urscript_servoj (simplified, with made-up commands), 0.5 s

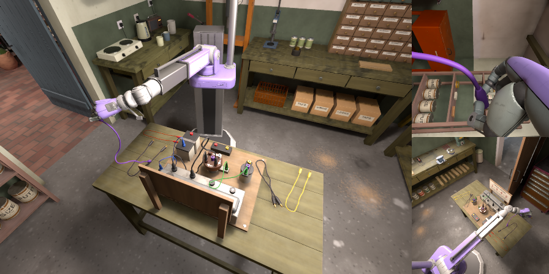R joints 17 98 227 -67 -53 18, 796 -401 1223, -14 -83 -55, 86 -38 35, 0, tips 18 35 104, 19 60 104, 7 32 71, -8 29 64, -17 31 57. Torso joints 706. Base. Camera 1377 167 1762, -69 -10 -72, -12 99 -2
servoj([0.2899, 1.7119, 0.227, -1.1716, -0.9246, 0.3175])
rq_move(255)
set_thumb([0.018, 0.035, 0.104])
set_index([0.019, 0.060, 0.104])
set_middle([0.007, 0.032, 0.071])
set_ring([-0.008, 0.029, 0.064])
set_little([-0.017, 0.031, 0.057])
set_torso([0.706])
set_base([0.000, 0.000, 0.0000])

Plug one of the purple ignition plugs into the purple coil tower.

servoj([0.2550, 1.8444, 0.247, -1.1780, -0.9215, 0.3085])
set_thumb([0.018, 0.047, 0.096])
set_index([0.021, 0.048, 0.098])
set_middle([0.007, 0.032, 0.070])
set_ring([-0.008, 0.029, 0.063])
